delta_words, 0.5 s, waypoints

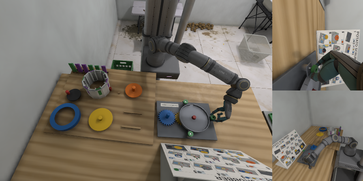R 436 719 270, -61 79 -7, 13 1 -99, 13, tips 12 22 105, 12 56 105, 5 38 52. Base. Camera 1621, 0 85 53, 100 0 0

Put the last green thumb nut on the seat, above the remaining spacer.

R down 4 tipaway 0 open 6t500496500i500504500m500500500
